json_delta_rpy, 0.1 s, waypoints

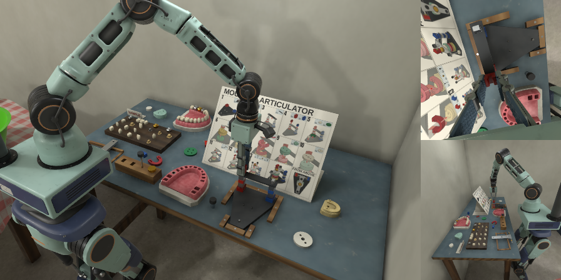R 337 -435 950, 0 -1 -100, -100 -1 0, 23. Base. Camera -412 -714 1586, 73 39 -56, 48 -88 1

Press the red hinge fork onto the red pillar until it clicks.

{"arm": {"position": {"x": 0.1, "y": 0.9, "z": 1.0}, "rotation": {"roll": 0.0, "pitch": 0.7, "yaw": 0.0}, "grip": 0.10}, "base": {"forward": 0.2, "left": 0.2, "turn_left": 0.0}}
